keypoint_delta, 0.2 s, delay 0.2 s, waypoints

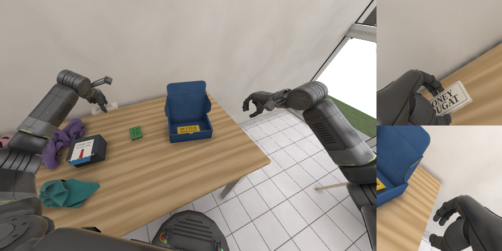R 277 393 432, -7 98 17, -37 -18 91, 24, tips 15 28 125, 24 67 126, 6 66 126, -10 40 66, -22 39 60. L -443 426 515, 0 100 0, 47 0 -88, 40, tips 15 -17 124, 24 -72 126, 6 -72 125, -10 -42 56, -22 -41 51. Base. Head 10 45. Camera 1357, -1 75 67, 100 1 0

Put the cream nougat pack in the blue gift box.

R501500500501501495498500504t500499500i501500500m500500500r500500500l501500500 L591499446488501511510501489t501485497i499507498m499507498r500500500l501501501 B500500500 E499500
